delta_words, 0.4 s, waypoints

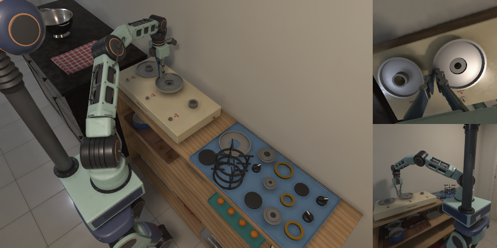R -131 853 1098, -1 100 -1, 65 0 -76, 7. Base. Camera 980, 1 76 65, 100 -1 0

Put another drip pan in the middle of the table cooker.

R down 19 near 1 tipaway 0 close 7 B500500500
